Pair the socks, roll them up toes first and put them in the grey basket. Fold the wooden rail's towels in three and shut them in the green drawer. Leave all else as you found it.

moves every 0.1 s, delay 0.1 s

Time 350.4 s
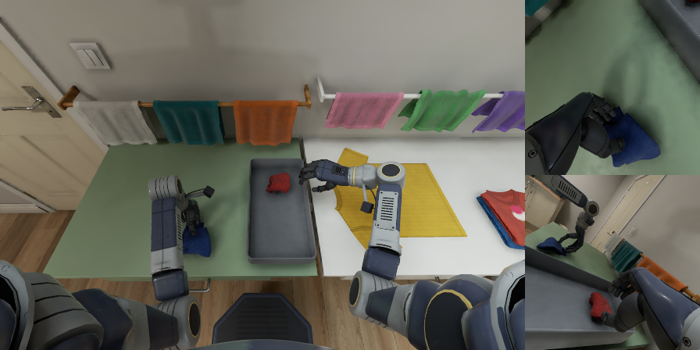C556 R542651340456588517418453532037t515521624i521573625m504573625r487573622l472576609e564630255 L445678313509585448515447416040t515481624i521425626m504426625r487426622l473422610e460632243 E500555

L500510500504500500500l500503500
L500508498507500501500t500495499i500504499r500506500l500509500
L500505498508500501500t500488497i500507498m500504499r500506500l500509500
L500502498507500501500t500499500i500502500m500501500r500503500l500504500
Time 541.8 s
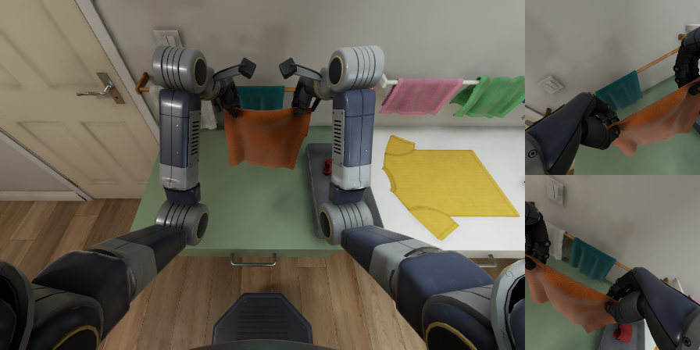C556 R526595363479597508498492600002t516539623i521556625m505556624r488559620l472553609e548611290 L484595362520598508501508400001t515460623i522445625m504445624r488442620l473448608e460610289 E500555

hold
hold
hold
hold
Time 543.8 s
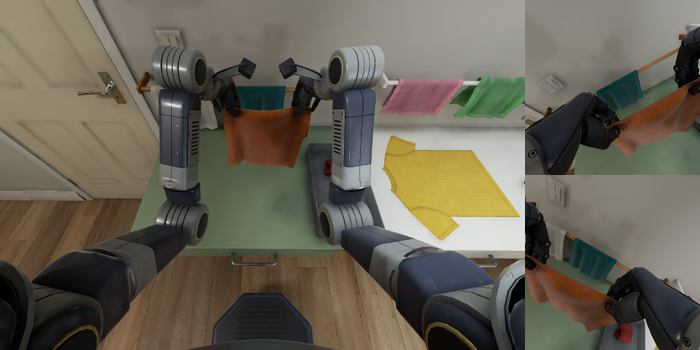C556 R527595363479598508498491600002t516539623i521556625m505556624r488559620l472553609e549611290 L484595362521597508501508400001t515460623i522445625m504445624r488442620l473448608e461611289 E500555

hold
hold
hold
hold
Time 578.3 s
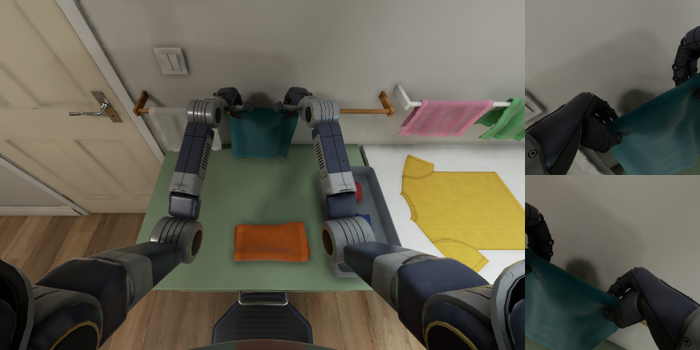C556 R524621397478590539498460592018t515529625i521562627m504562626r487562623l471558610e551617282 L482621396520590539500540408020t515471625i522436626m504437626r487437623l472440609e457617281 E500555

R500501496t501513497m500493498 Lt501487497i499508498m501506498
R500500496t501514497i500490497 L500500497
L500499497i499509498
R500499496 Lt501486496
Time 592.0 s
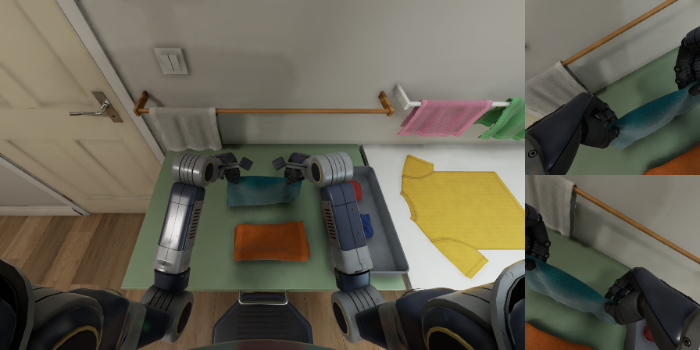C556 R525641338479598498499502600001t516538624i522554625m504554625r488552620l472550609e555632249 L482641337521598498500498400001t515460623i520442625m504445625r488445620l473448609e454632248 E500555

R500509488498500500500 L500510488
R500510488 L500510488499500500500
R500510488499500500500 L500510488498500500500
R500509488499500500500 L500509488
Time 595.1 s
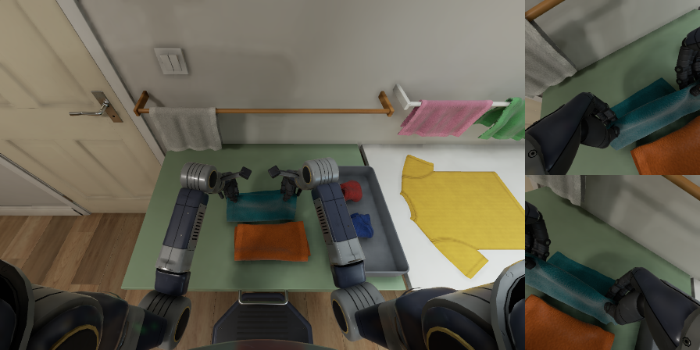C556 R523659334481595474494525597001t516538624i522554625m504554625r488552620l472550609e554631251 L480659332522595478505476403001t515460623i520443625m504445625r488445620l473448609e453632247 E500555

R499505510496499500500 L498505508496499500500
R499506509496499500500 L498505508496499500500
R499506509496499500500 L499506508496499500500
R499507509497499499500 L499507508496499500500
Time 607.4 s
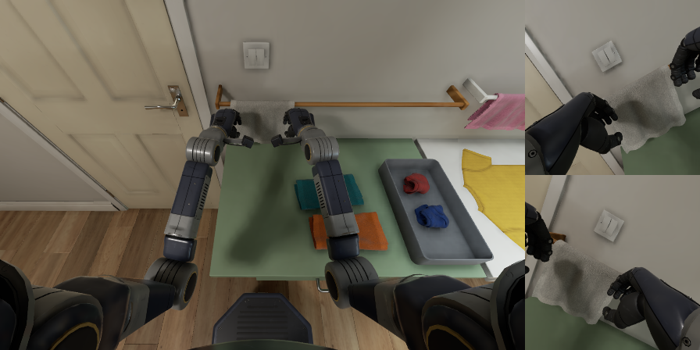C556 R524626383478583551499447585022t515530624i521566625m504568625r487567621l473569609e552628264 L482626382520583552501553415023t515471624i521434625m504433625r488433622l473431609e455628263 E500555

R500477517506501500500t500504499m500501500 L500477518506500500500t500495499i500502500m500501500
R500475517507500500500t500502500i500498500m500497500r500498500l500497500 L500475517507500500500t500497500i500502500m500503500r500502500l500502500
R500475517508500500500t500505499i500498500m500499500l500498500 L500474518508500500500t500496499m500501499
R500476518508500500500t500501500i500498500m500497500r500498500l500498500 L500476518508500500500t501489497i500506499m500504499r500502500l500502500
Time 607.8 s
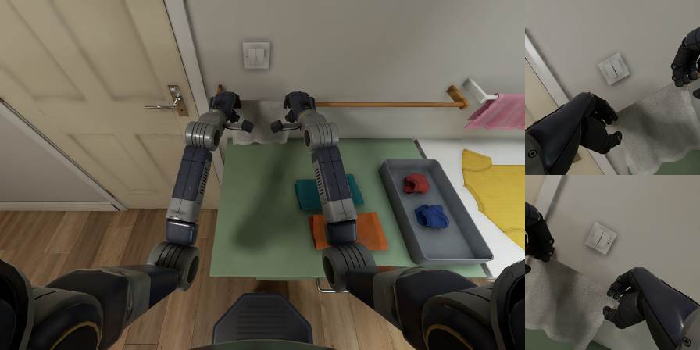C556 R524614392479577560499439579019t515531624i521564625m504565625r487565621l473567609e551624273 L482614392520578560500561421019t515469624i521435625m504435625r488435622l473433609e456623272 E500555

R501482519507500500500t500502500m500499500 L500482519508500500500t500501500i500501500m500501500
R501488521507500500500t501509498i500495499m500498499l500499500 L500489521508499500500t500494499i500503499m500502500
R500495523506500500500t500501500i500499500m500499500 L500495522505499500500t499505502i500499501m500501501
R499500524t500505499i500496499m500498500 L500500524503500500500t500497500i500502500m500501500
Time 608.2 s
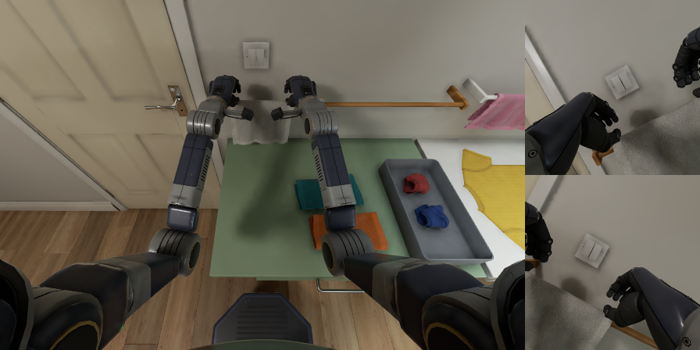C556 R524608401479571567499432573013t515535623i521561625m504563625r487563621l473565609e551621278 L482608400520571567501569427012t515465623i521438625m504437625r488437622l473435609e456621277 E500555

R500504524502500500500t499494502i500502501m500499501 L499504524t500505502i500499501
R500506522502500500500 L500507523502500500500t500503501
R501507518 L500507518
R500506513501500500500t500498500i500501500 L500506513502500500500
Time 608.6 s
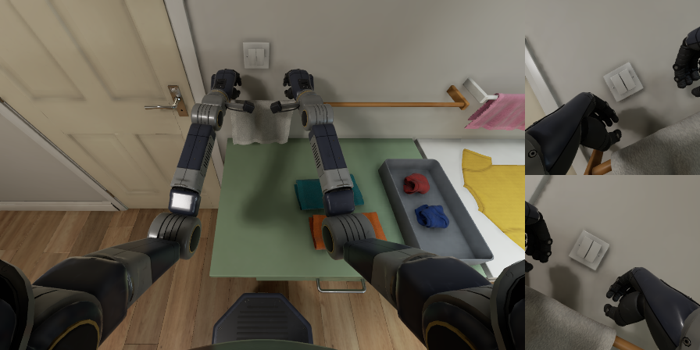C556 R524609412479569569499429570013t515533624i521561625m504562625r487563621l473565609e551616285 L482609412520569570500571430014t515467624i521438625m504438625r488437622l473435609e456615284 E500555

R500503506 L500503506
hold
R500499498
hold
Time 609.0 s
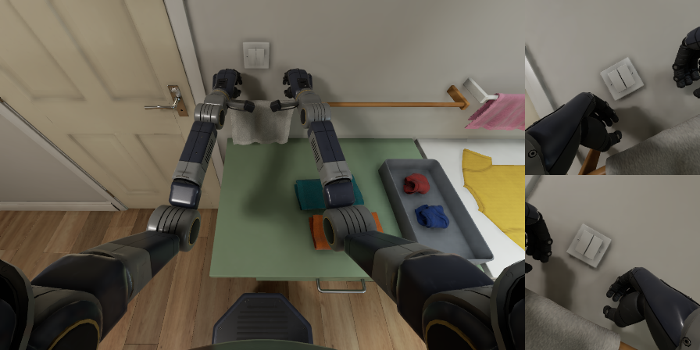C556 R524611416479568570499428570015t515532624i521562625m504562626r487563621l473565609e551613287 L482611415520568571500572431015t515468624i521438626m504438625r488437622l473435609e456613286 E500555

hold
hold
R500500499 L500500499
R499501498 L500501499
R499502498 L500502498
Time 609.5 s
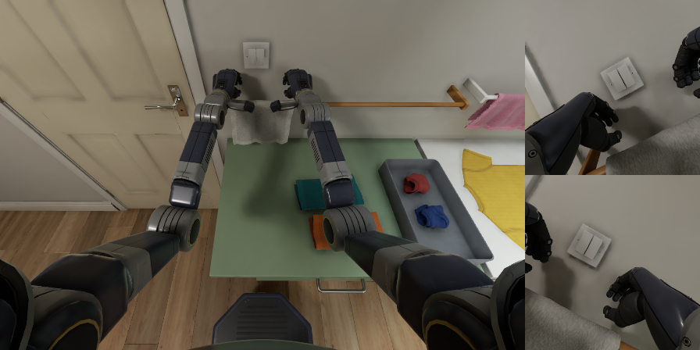C556 R524611416479568570499428570015t515531624i521562625m504562626r487563621l473565609e551613287 L481611415520568571500572431015t515468624i521438626m504438625r488437622l473435609e456613286 E500555

R499503498 L501502498
R500503499 L501502498
R500503499 L501503499
L500503499
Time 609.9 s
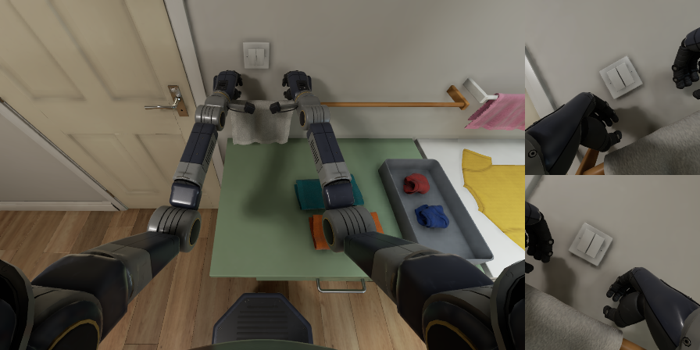C556 R524613416479568570499428570015t515531624i521562625m504562626r487563621l473565609e551614287 L482613415520568571500572431015t515468624i521438626m504438625r488437622l473435609e456614286 E500555

R499501498 L500502499
R499501497 L500503497
R499502495 L501503495
R499502494 L501502493
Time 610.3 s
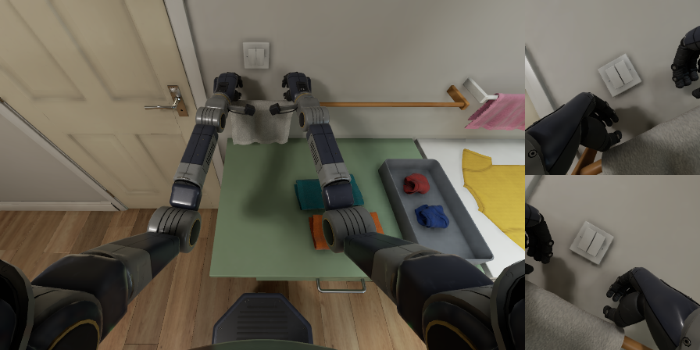C556 R524614416479568570499428570015t515531624i521562625m504562626r487563621l473565609e551614287 L482614415520568571500572431015t515468624i521438626m504438625r488437622l473435609e456614286 E500555

R500503493 L501502493
R500503493 L501503493
R500503493 L501503493
R499504493 L501504493
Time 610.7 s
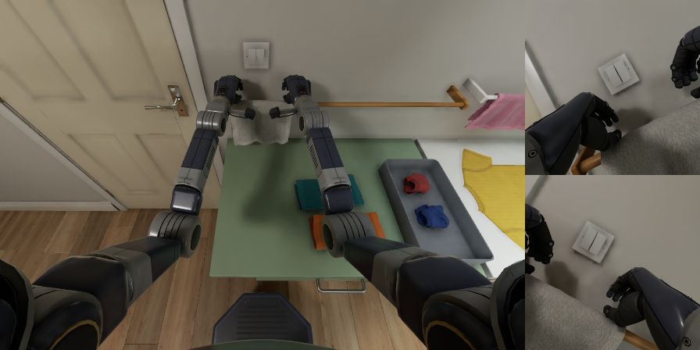C556 R523615413479568570499428569013t515534624i521562625m504562626r487563621l473565609e551616284 L482616413520568571501572431012t515465624i521438626m504438625r488437622l473435609e457616283 E500555

R499504493500500500500t500496501 L501504493t500505501
R499503494 L501504493
R500504494t500493502 L501504493t499508502
R500504493t500491502 L500505493t499510502
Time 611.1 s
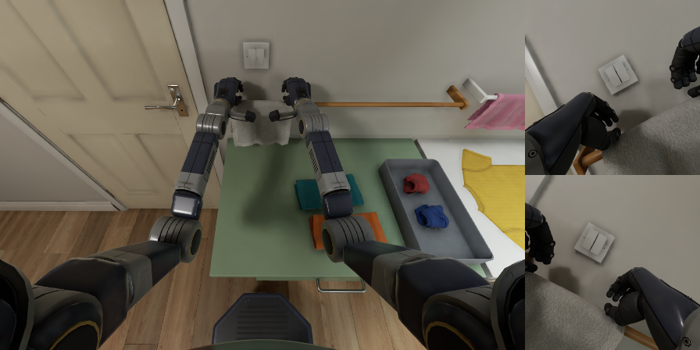C556 R523616411478568570499428569010t515537623i521562625m504562626r487563621l473565609e550617283 L482616411520567571501573431010t516463623i521438626m504438625r488437622l473435609e457617282 E500555

R500504493t499489502 L500505493t499512502
R500504493t499488502 L500505493t499513502
R500504492t499486503 L500505493t499515503
R500505492t499484503 L500505492t498518503
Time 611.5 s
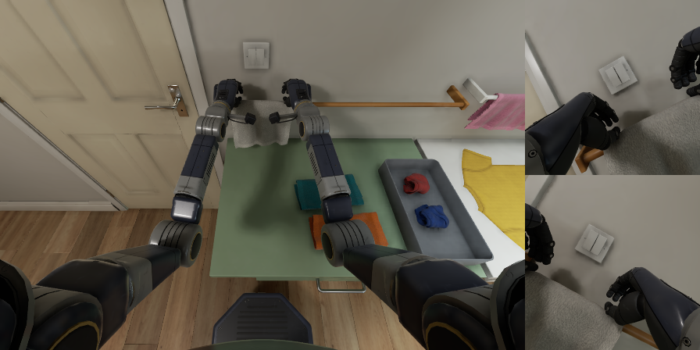C556 R523615409478567571499428569008t516539623i521562625m504562626r487563621l473565609e550619280 L482616409520567571501573432008t516461622i521438626m504438625r488437622l473435609e457619279 E500555

R499505493t498483503 L500505492t498519504
R499506494t498482503 L501506494t498521504
Rt498482503 L500507497498500500500t498521504
Rt498481503 L500508499t498521503
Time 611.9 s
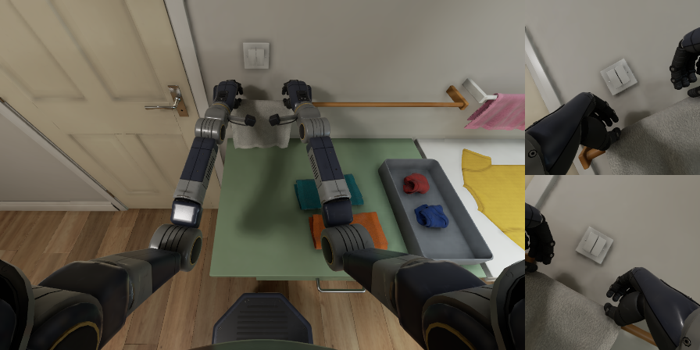C556 R523615407478567571499427569011t516536623i521562625m504562626r487563621l473565609e550620280 L482615407520567572501573432011t516464623i521438626m504438625r488437622l473435609e457620279 E500555

Rt498481503 Lt498521503
Rt498480503 Lt498521502
Lt498521502
Rt497480503 Lt497521502
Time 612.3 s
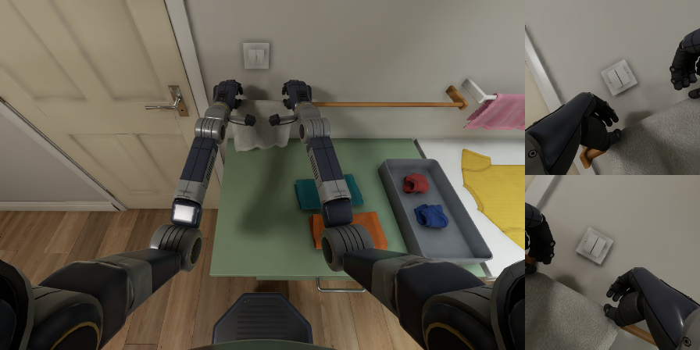C556 R523615407478567571500427568013t516534623i521562625m504562626r487563621l473565609e550620280 L482615407520567572501573432013t516466624i521438626m504438625r488437622l473435609e457620279 E500555

Rt497479503 Lt497521503
hold
Lt497521503
Rt497479502 Lt497521502
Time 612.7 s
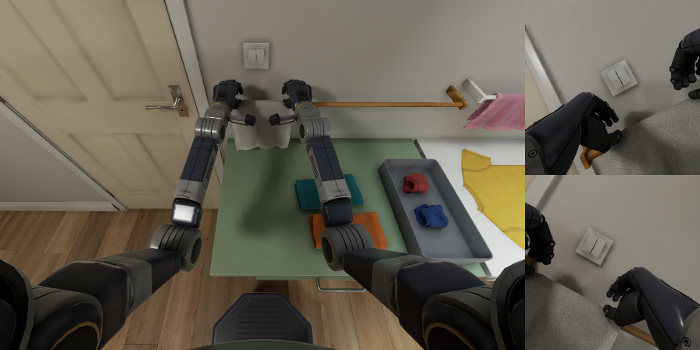C556 R523614408478567571500427568014t515533624i521562625m504562626r487563621l473565609e550620280 L482614407520567572501573432015t516468624i521438626m504438625r488437622l473435609e457620279 E500555

L500511501
Rt497479502
Rt497478502
hold
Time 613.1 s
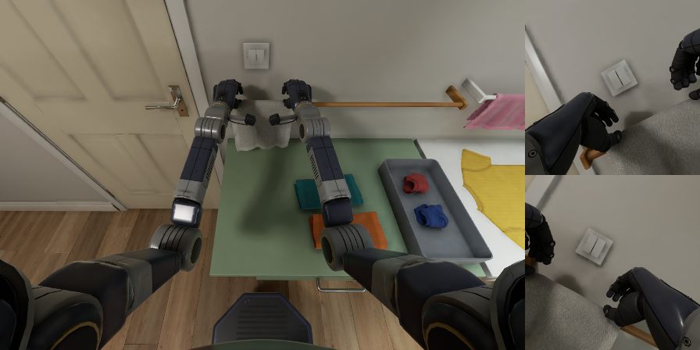C556 R523614408478567571500427568014t515533624i521562625m504562626r487563621l473565609e550620280 L483614407520567572501573432015t516468624i521438626m504438625r488437622l473435609e457620280 E500555

Lt496521502
hold
Rt497478502
hold
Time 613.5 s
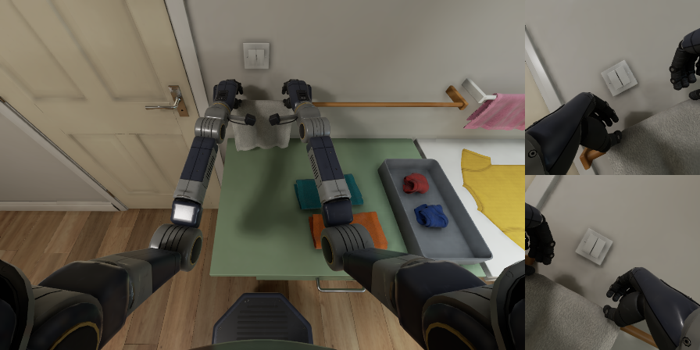C556 R523614408478567571500427568015t515532624i521562625m504562626r487563621l473565609e550620281 L483614407520567572501573432015t515468624i521438626m504438625r488437622l473435609e457620280 E500555

hold
hold
Rt496477502
hold
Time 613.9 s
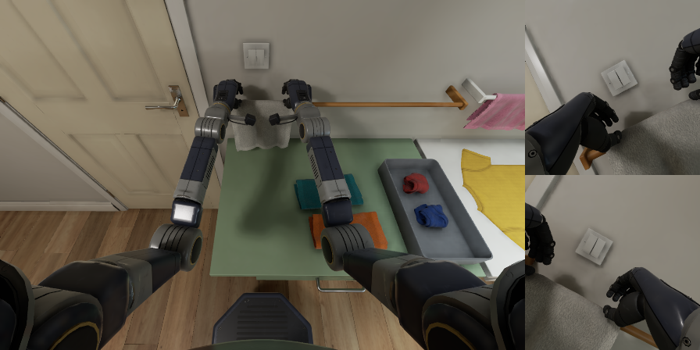C556 R523614408478567571500427568015t515532624i521562625m504562626r487563621l473565609e550620281 L483614407520567572501573432015t515468624i521438626m504438625r488437622l473435609e457620280 E500555

hold
hold
hold
hold
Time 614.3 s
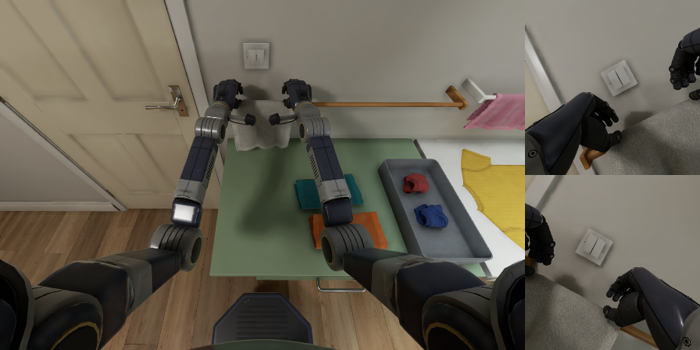C556 R523614408478567571500427568015t515532624i521562625m504562626r487563621l473565609e550620281 L483614407520567572501573432015t515468624i521438626m504438625r488437622l473435609e457620280 E500555

hold
hold
hold
hold
